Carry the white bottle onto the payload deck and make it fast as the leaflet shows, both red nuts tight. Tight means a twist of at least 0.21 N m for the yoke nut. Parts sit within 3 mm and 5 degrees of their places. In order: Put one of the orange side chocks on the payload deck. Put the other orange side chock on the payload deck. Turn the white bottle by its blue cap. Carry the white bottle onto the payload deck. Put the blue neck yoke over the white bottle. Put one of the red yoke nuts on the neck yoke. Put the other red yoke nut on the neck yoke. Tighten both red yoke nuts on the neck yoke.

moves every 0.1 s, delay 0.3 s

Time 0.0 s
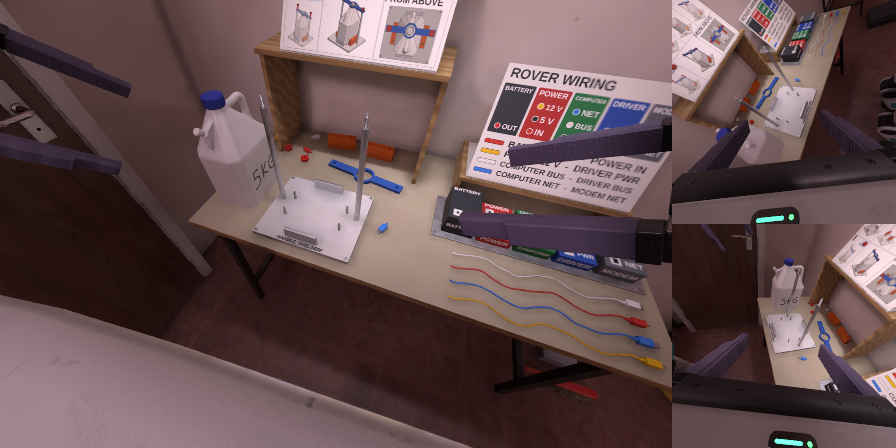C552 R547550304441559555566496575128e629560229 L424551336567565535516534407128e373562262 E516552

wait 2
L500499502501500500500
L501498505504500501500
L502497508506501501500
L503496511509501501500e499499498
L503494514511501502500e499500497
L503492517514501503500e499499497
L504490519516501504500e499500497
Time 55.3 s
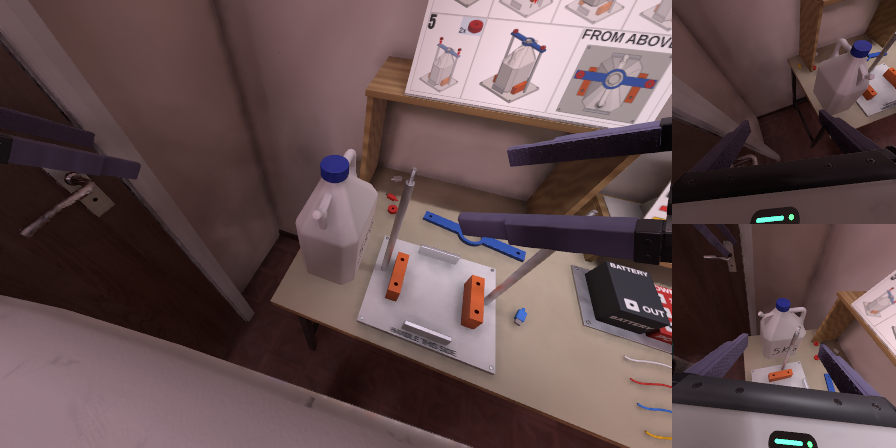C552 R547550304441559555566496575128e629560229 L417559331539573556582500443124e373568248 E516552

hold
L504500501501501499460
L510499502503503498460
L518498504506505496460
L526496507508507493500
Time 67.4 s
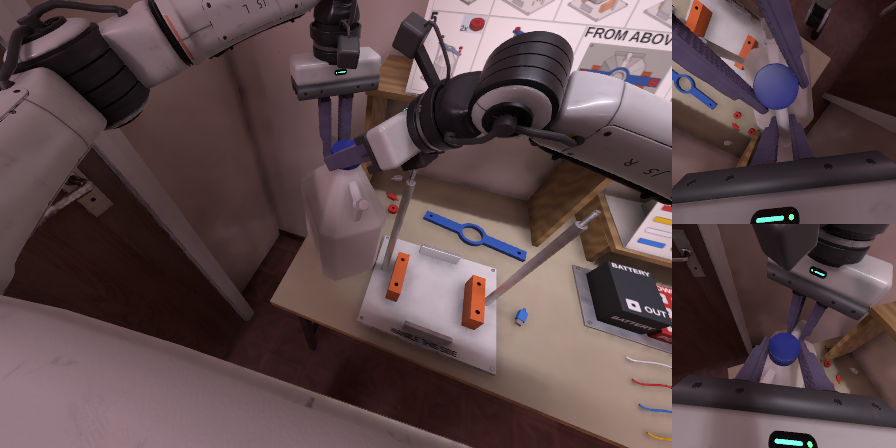C552 R504567340447566553571500570049e605539270 L501578353499600499406499466019e437527319 E516552

R498488495501489501500e500501500 L493491494500489500500
R498487495501490502500e499500501 L493490494501490500500e491493498
R498488495501490502500e498501501 L493491494501490500500e490490497
R498487495501490502500e496501503 L493491494501489500500e489491497
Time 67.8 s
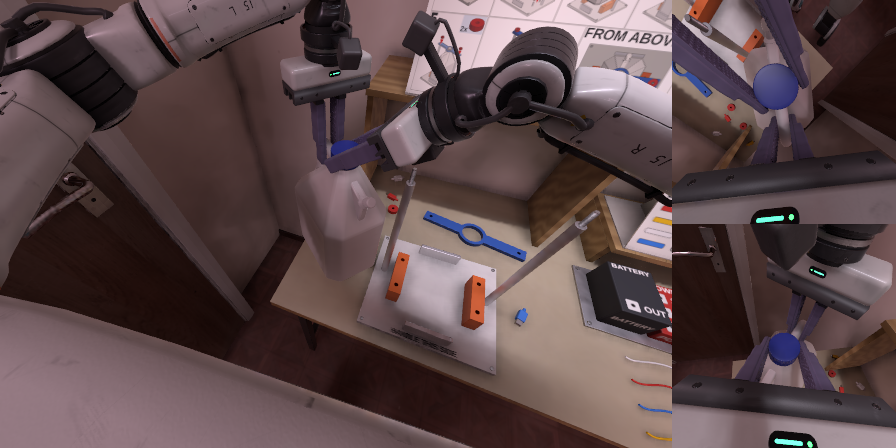C552 R504568340438566544558500581049e606541269 L498578352500600499413499451019e434527318 E516552

R498487496501489501500e495502503 L493491494501489500500e490495497
R498488496501489502500e494502504 L494491495501489500500e493498498
R498488496501490502500e494502504 L494492495501490500500e492498498
R499489496501490502500e492501505 L494492494501490500500e492497497
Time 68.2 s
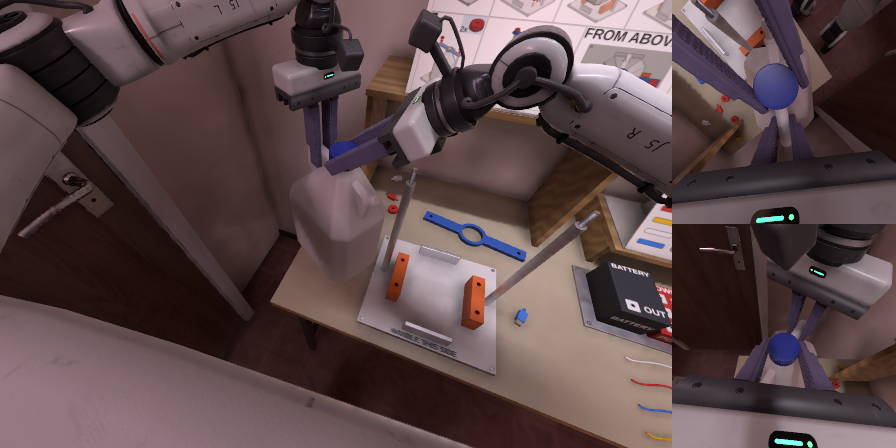C552 R503568339432565533544500590049e605542270 L495578350499600499423499437019e430525318 E516552

R499489496500489501500e491500506 L494492493501489500500e492498498
R499489496500489501500e490500507 L494492494500489500500e491499498
R499489497500490501500e489499507 L495493494500490500500e493498498
R499489497501490502500e489499507 L495493494501490500500e492498498
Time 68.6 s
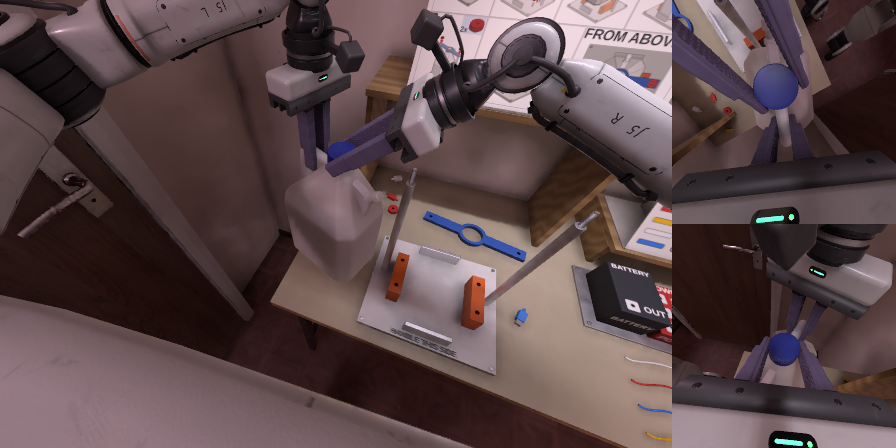C552 R502568339427565521528500596049e601544272 L493578349499600499434499425019e426526317 E516552

R498488496501490502500e488497507 L494492494501489500500e492497497
R498488497500490502500e486496508 L494492493501489500500e493498498
R498488496500489502500e485495508 L495492493500489500500e493499498
R499488497500490502500e484494508 L495492493500489500500e495498498
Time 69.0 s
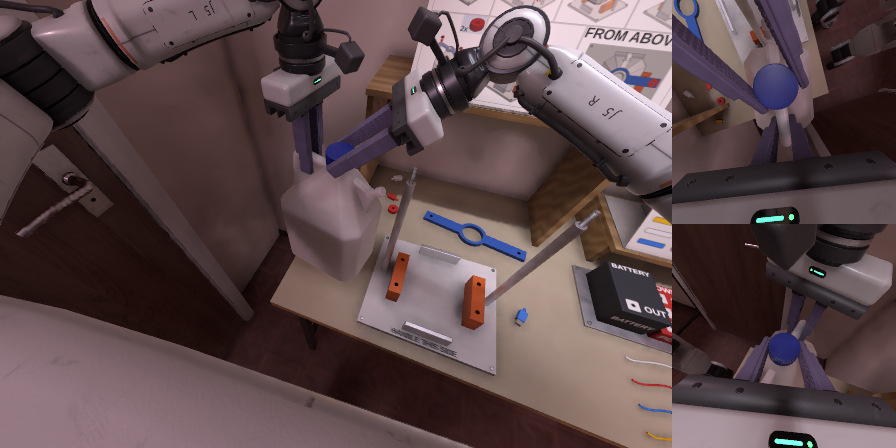C552 R501569339425565508511500599049e596545275 L490579347500600499448499415019e423526316 E516552

R499488497500490502500e483493508 L495491494501490500500e492497497
R499488497501491501500e483492508 L495491494501490500500e493497497
R499487497500492501500e484491507 L496491494501491500500e494497498
R499487497500493501500e486491506 L497491494500493500500e495497499
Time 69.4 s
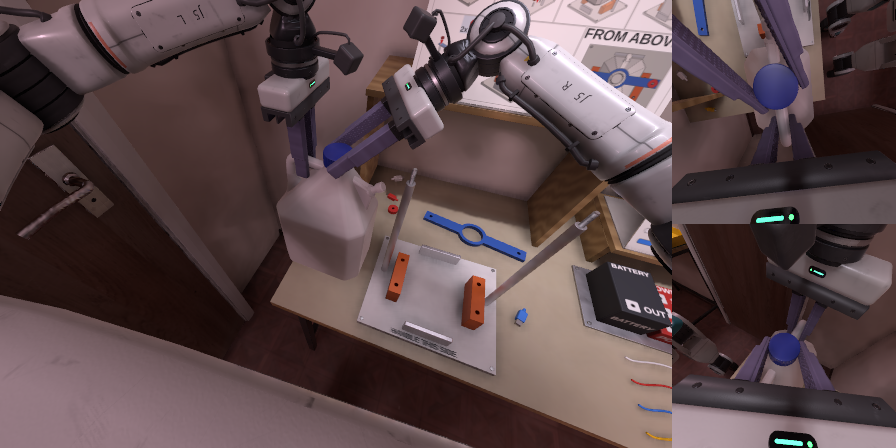C552 R500569339424565495495501600049e588544279 L488580345500600499463499407019e420526315 E516552

R500487497500495502500e489492504 L497491495500494500500e496497498
R500488497500496502500e493494502 L498491496501496500500e498497500
Re496495501 L499491497501498500500e499498499
R501488497500499501500 L500492497e498498499
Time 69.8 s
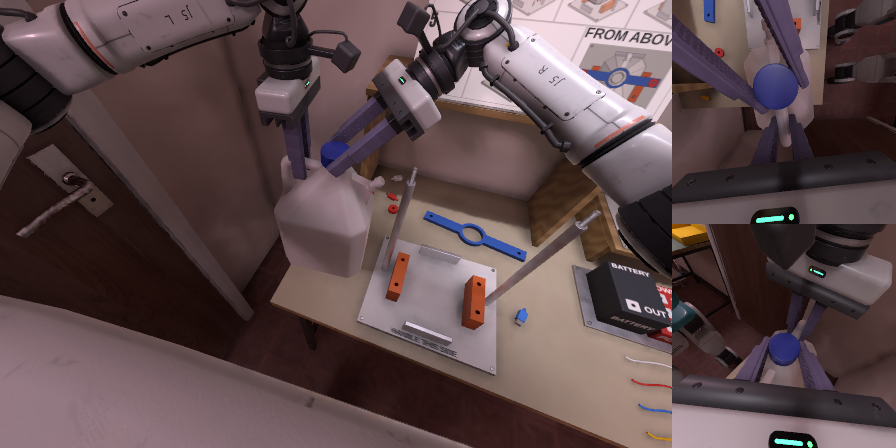C552 R499569339426565486481501598049e580541282 L486579344500600499476499403019e418526315 E516552

Le500498500
hold
hold
hold
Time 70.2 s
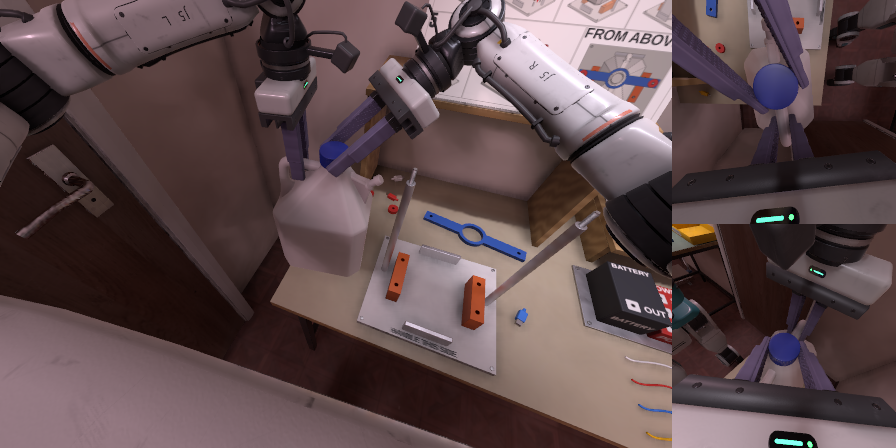C552 R498569339426565483477500597049e578541283 L486579343500600499479499402019e418526314 E516552

hold
R501486496 L500491497
R501485495
R501484494
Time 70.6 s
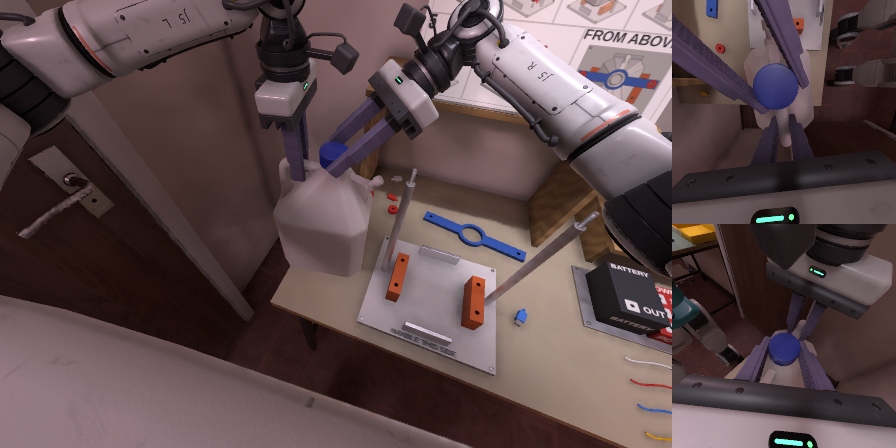C552 R498570339426565483477500597049e578541283 L486580343500600499480499402019e417527315 E516552

R501483494
hold
hold
R500485495499499503500
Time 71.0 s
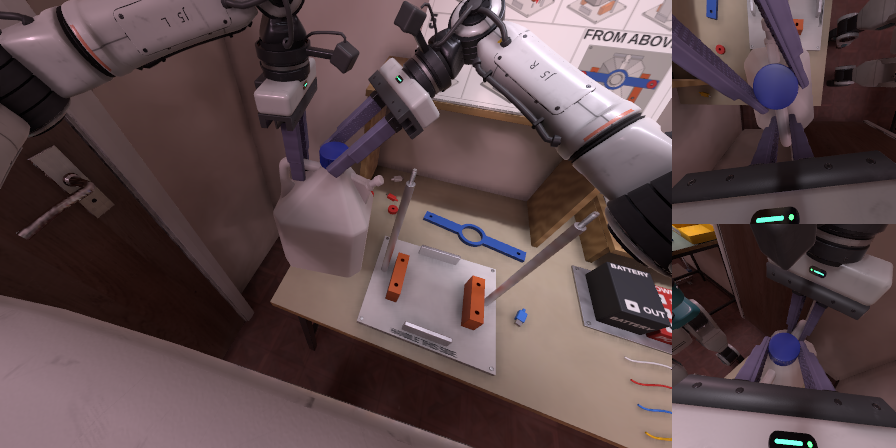C552 R498569339427566483478500598049e578541283 L486579343501600499479499402019e417527314 E516552

hold
hold
R500486494 L499495498
R500488495 L499497498501498501500
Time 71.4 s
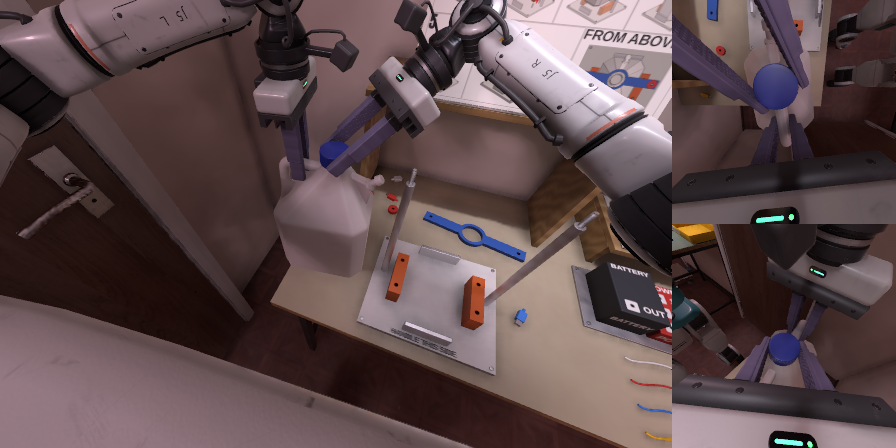C552 R498569339427566483478500598049e579540283 L486579343501600499479499402019e417527314 E516552

R500491495 L499500498
R500493495 L499503499
R500495495 L499504499
R500494495 L499504499501498501500
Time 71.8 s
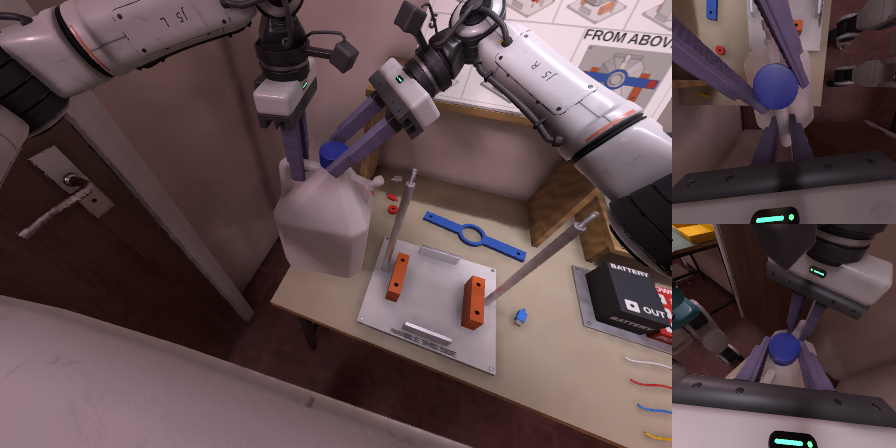C552 R498569339427566483478500597049e579541283 L486580343501600499479499402019e417527314 E516552

R500493495500498503500 L499503498
R501492495 L499501498
R500490495 L499500499
R500489495499499502500 L499498499
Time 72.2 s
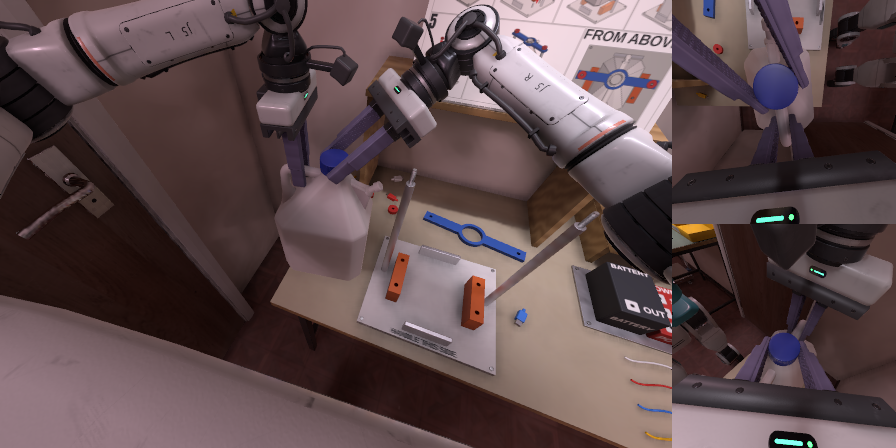C552 R498573339427566483478500597049e579543282 L486584343501600499479499402019e417529314 E516552

L499497499
R500486495
R500487496 L499495499
R501488496500499501500 L499495500500499501500
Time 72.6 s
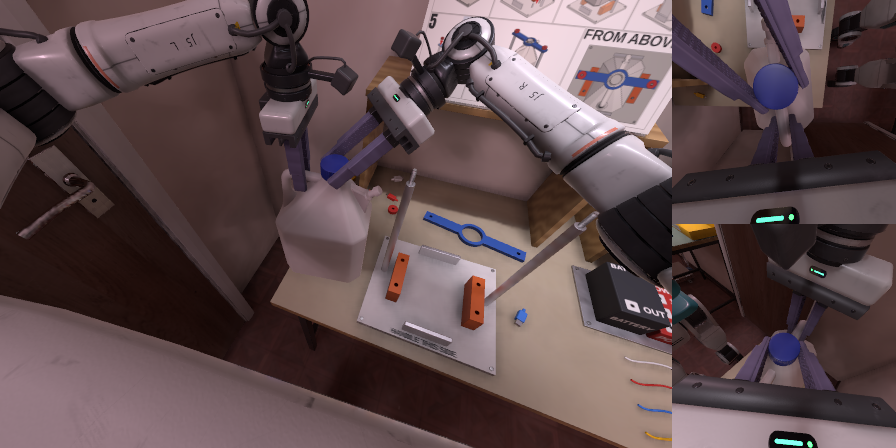C552 R498576339427566482477500597049e578544282 L486586343501600499480499402019e417530314 E516552

L500495500500499500500
R501488496
R502488496 L500494499
R502489495500500501500 L500494499
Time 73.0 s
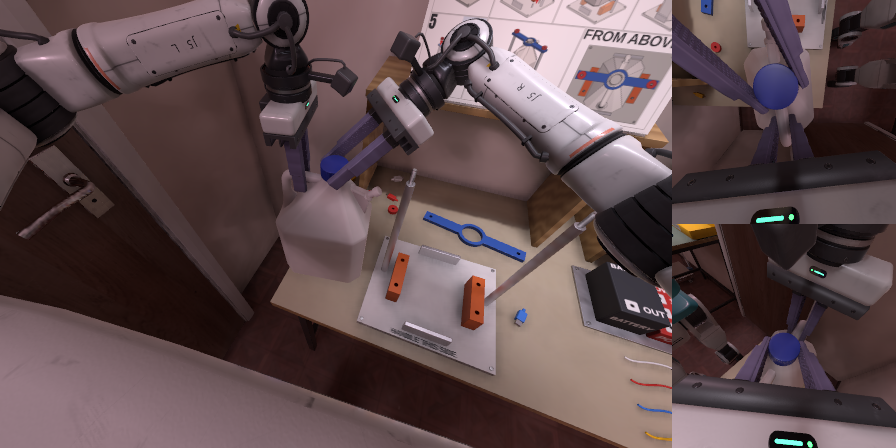C552 R498576339427566482477500597049e578544282 L486587343501600499480499402019e417530315 E516552

R503489495 L501494499
R501495494500499501521 L501501499501499501523
hold
hold
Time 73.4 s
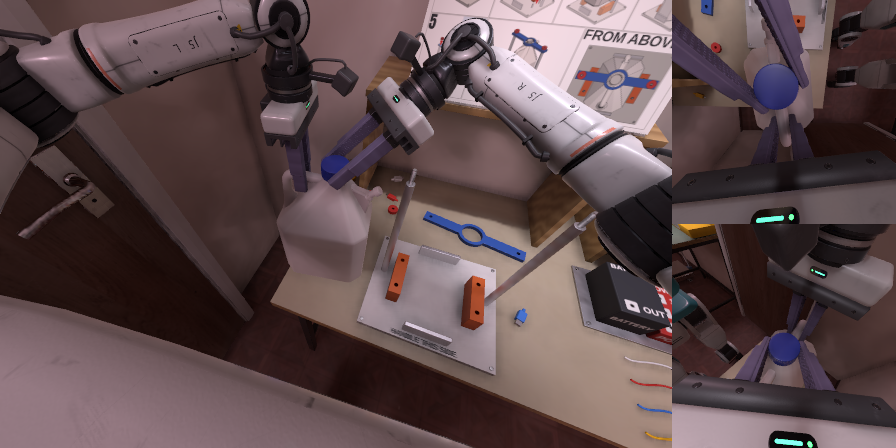C552 R499576339427566483477500597049e579544282 L486587343501600499480499402019e417530315 E516552

L500501499
hold
hold
R502504500
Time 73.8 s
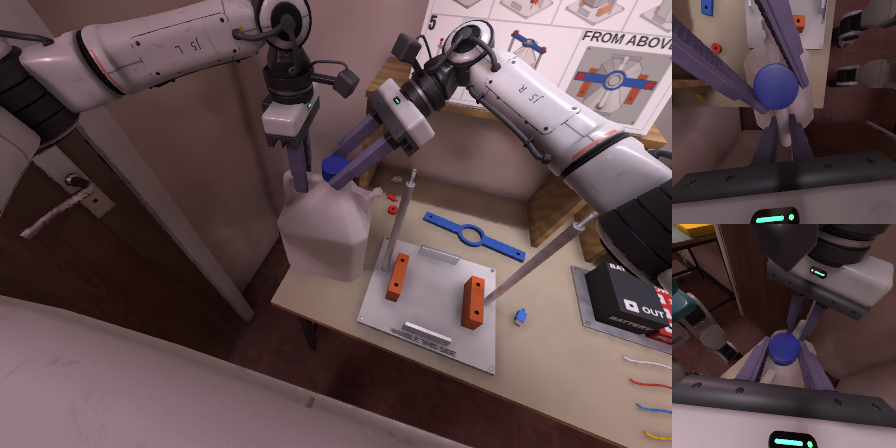C552 R498575339426565483477499597058e579544283 L486587344501600499479499402019e417530315 E516552

hold
hold
hold
hold
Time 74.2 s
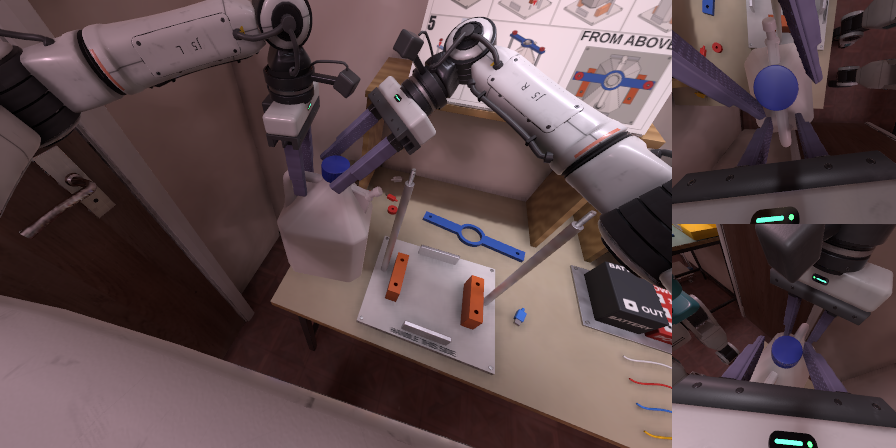C552 R499575338426565482476499597070e579545283 L486587344500600500480500402042e417530316 E516552

hold
hold
R500501501
R500503502
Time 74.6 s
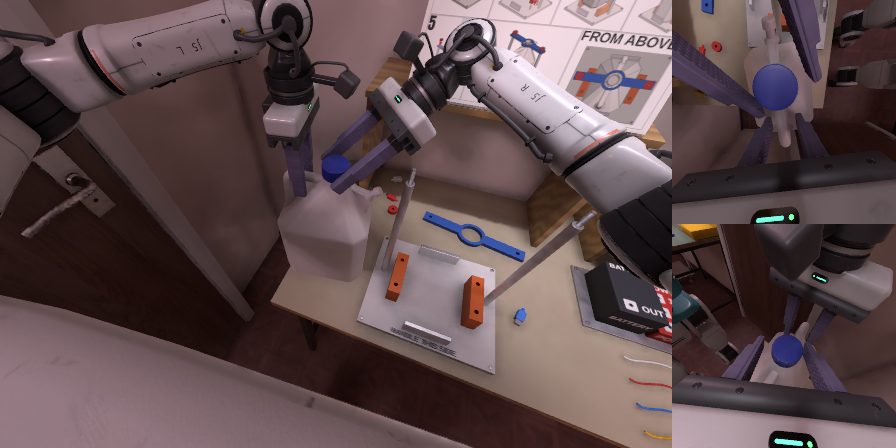C552 R499576338426565482476500597070e579545283 L486587344500600500480500402042e417530316 E516552

R500504502
hold
R501500501
hold
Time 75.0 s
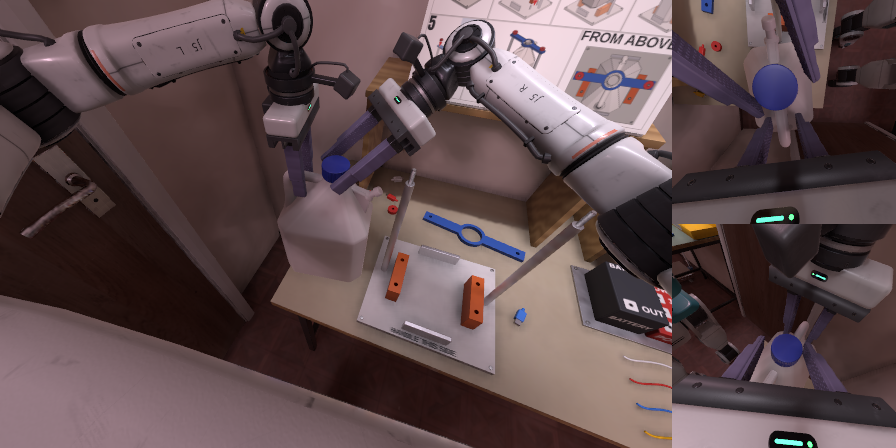C552 R499576339426565482476500597070e579545283 L486587344500600500480500402042e417530316 E516552

hold
hold
hold
hold
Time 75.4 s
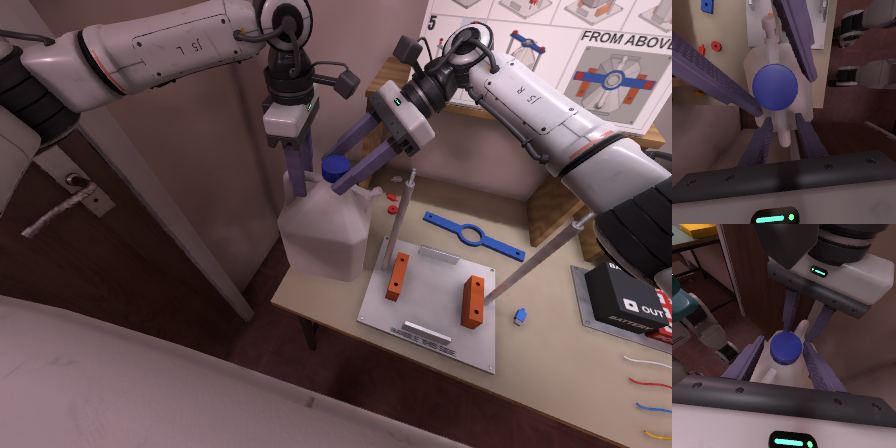C552 R499577339426565482476500597070e578545283 L486587344500600500480500402042e417530316 E516552

hold
E494500
R500500500 E473500
E443500
E416500
E406500
E419500
E449500
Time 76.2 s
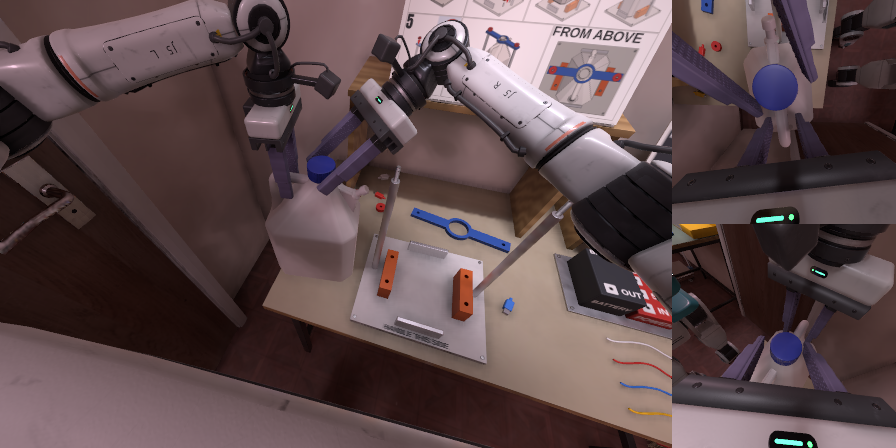C552 R489577338429565475467500594070e573545290 L475587342500600500490500400042e410530307 E511552

hold
hold
hold
hold
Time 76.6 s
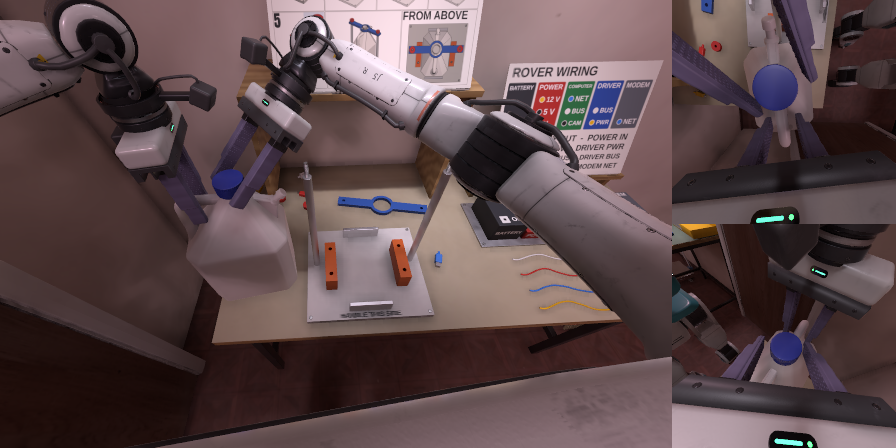C552 R452577327442565452436500577070e548545311 L439587325500600500525500403042e389530270 E490552

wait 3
R501497501 L501498500
R503494503 L501494500
R506488505 L500488500e500491499
R508483507 L499483500500500499500
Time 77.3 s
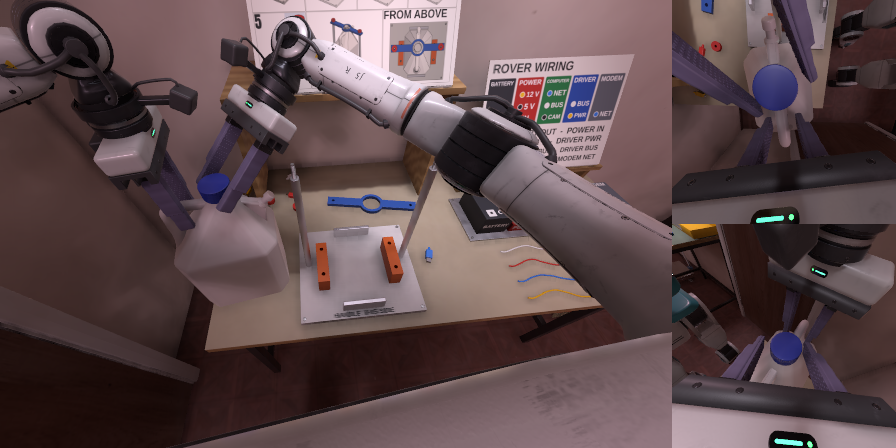C552 R449577326443565450434500575070e545545313 L436587324500600500528500404042e388530267 E489552

R509481508500502500500 L500480501500500498500
R509481509500504500505 L500480501501500496508
R507485508500506499500 L501484501502501493500
R504488506500509499500 L500487501503501489500
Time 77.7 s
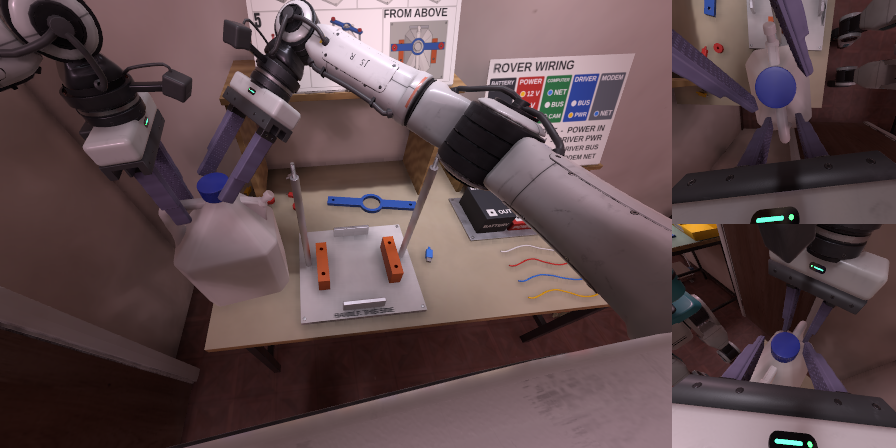C552 R452572328443565450434500575070e546542313 L436582323501600500528500404042e388527267 E489552

R501493505500513499500 L499492501504501486500
R500497504500515500500 L497495500504501485500
R500498503501515500500e526501502 L496496500504501485500
R499498503500516499500 L495496500504501484500
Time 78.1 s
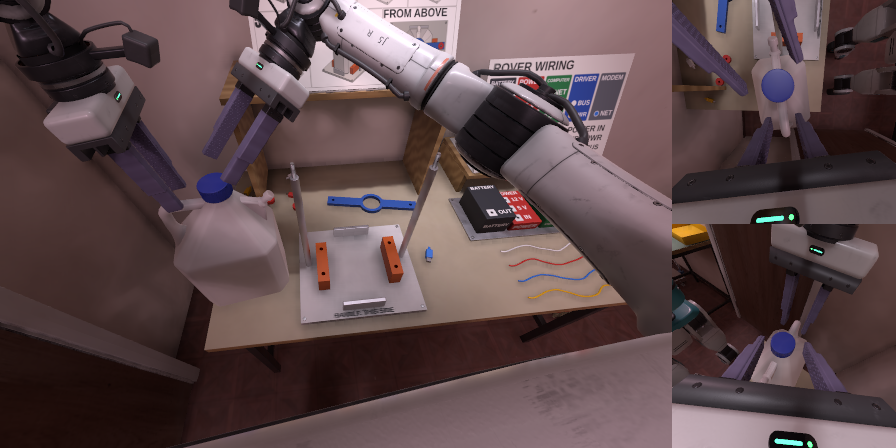C552 R454565331439566456442500581070e551539314 L436575324511599503527499404042e385526264 E489552

R499498502500516499500 L493497499504501484500
R499499502500516500500 L492497498504500485500
R499498502500516500500 L493497497504499486500
R499498501500515500500 L494498497503499489500
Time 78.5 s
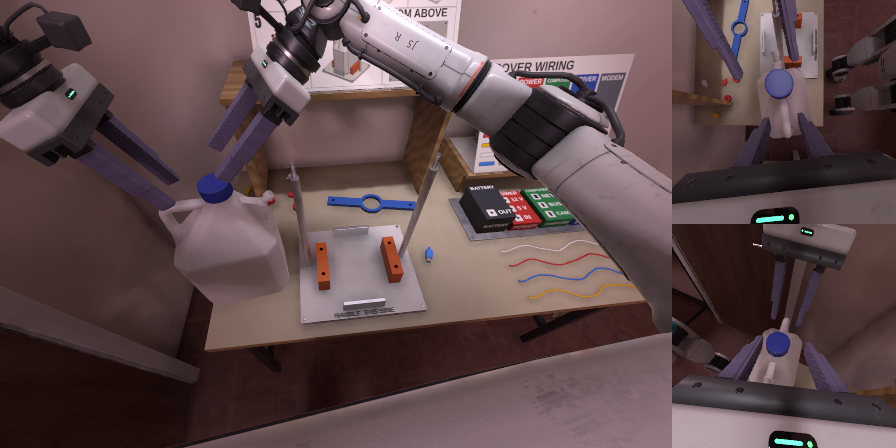C552 R454564333431567472462500593075e563540315 L434573324534594508525499403050e378531255 E489552

R498499500500515500500 L495499498502500492500
R499499500500516500500 L497500499501500495500
R499499499500516500500
R499499499500516500500
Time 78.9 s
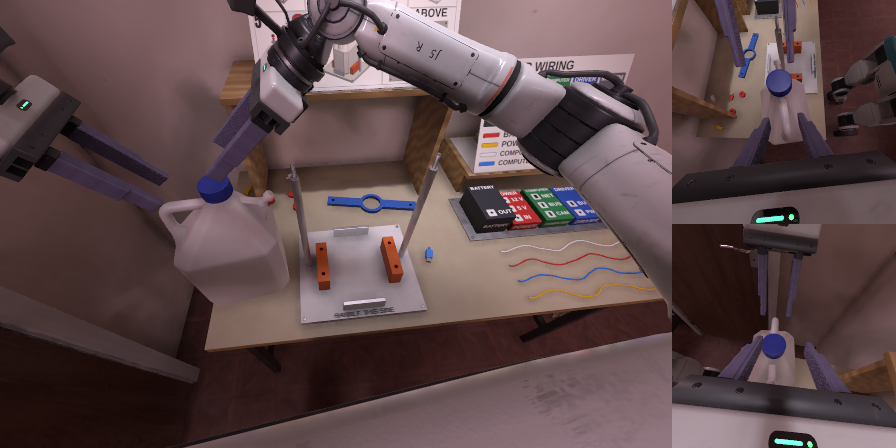C552 R454563333427567490486500599075e570539315 L431572323552584514526500403050e373536245 E489552

R499499498499516500500 L500500500500500500500
R499499497499516501500
R499499496500515501500
R500500496500515500500
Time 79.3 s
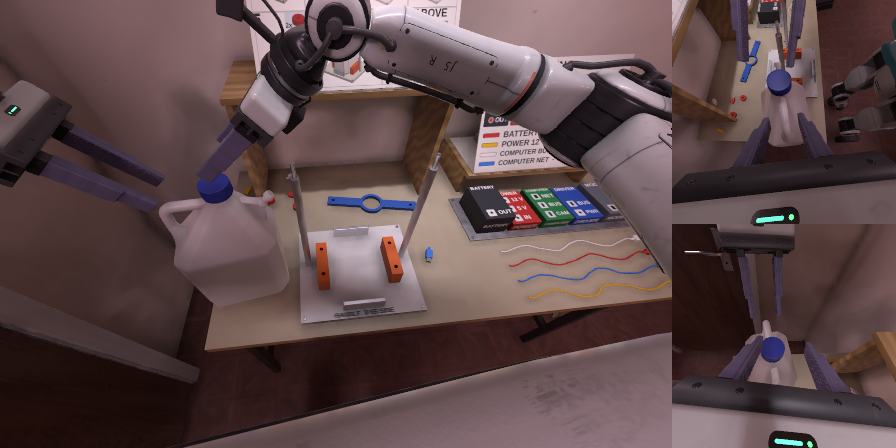C552 R453563333427567508510499600075e574536314 L430571323556582515526500403050e372537243 E489552

R500501495500516500500
R500501494500516501500
R500501493500516501500e487491501
R500501494500516501500
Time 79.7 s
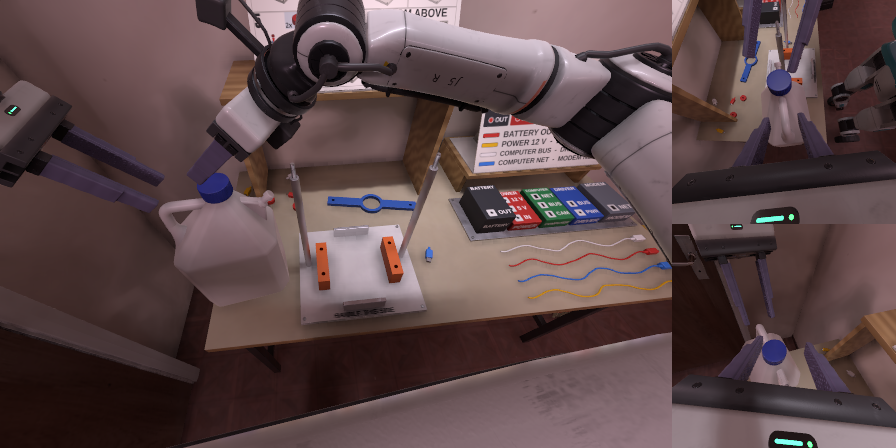C552 R453562332430567524533500594075e574532314 L430571323556582515526500403050e372537243 E489552

R500501493501516501500
R502501492501516500500
R502501492500516500500
R502502492500516500500
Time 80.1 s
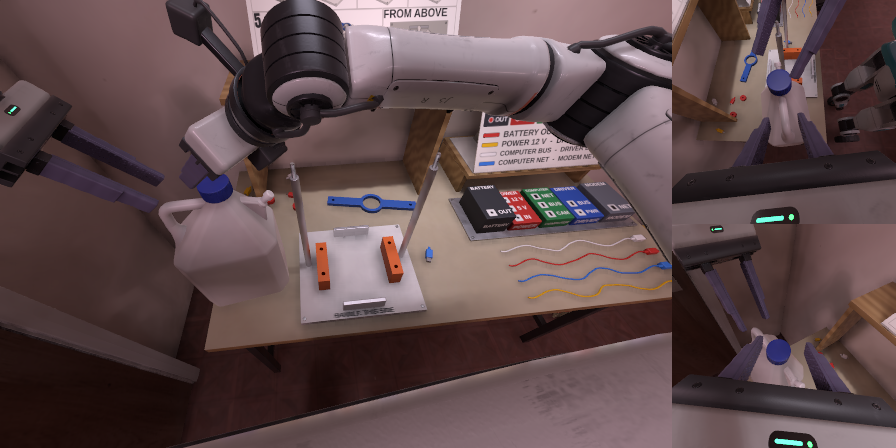C552 R453563329437566541555500584075e569529315 L430571323556582514526500403050e372536243 E489552

R502501493501514501500
R502501494501512501500
R502501496500508500500
R501501497500505500500
